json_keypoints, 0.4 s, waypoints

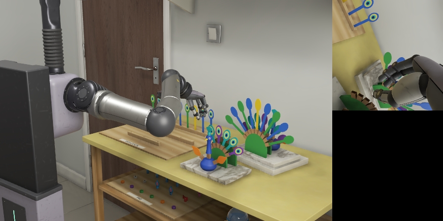R 439 -351 188, 12 -32 -94, 99 -6 14, 14, tips 13 26 105, 20 52 105, 5 53 106, -8 34 55. Base. Camera -918 -1206 660, 77 58 -27, 60 -80 -1
{"arm": {"points": [425.4, -311.8, 300.8, 422.6, -349.5, 185.7, 456.0, -351.6, 190.5], "thumb": [12.9, 26.1, 105.0], "index": [19.9, 52.3, 105.4], "middle": [5.2, 52.7, 105.5], "ring": [-8.5, 34.1, 54.6]}, "base": [0.0, 0.0, 0.000]}

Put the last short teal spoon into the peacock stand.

{"arm": {"points": [484.1, -178.3, 319.7, 478.1, -196.6, 200.0, 511.8, -200.2, 203.7], "thumb": [12.9, 26.2, 105.0], "index": [19.9, 52.6, 105.4], "middle": [5.1, 52.8, 105.5], "ring": [-8.0, 34.2, 55.1]}, "base": [-0.1, 0.0, 0.000]}
